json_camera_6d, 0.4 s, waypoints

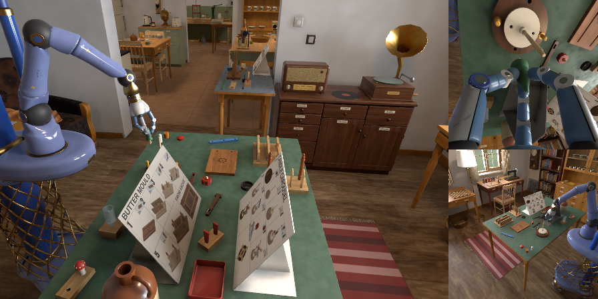R -349 -81 1283, 25 88 41, 92 -9 -37, 14, tips 0 -15 146, 13 8 147, -13 8 146. Base. Camera 801, 1 -87 -49
{"arm": {"position": [-0.349, -0.081, 1.283], "rotation": [0.289, -0.469, 0.835, 0.924, -0.090, -0.370], "gripper": 0.014, "thumb": [0.000, -0.015, 0.146], "index": [0.013, 0.008, 0.147], "middle": [-0.013, 0.008, 0.146]}, "base": [0.000, 0.000, 0.000]}

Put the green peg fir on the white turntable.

{"arm": {"position": [-0.347, -0.007, 1.348], "rotation": [0.266, -0.477, 0.838, 0.929, -0.105, -0.354], "gripper": 0.000, "thumb": [0.000, -0.005, 0.141], "index": [-0.001, 0.000, 0.139], "middle": [-0.001, 0.001, 0.140]}, "base": [0.000, 0.000, 0.000]}
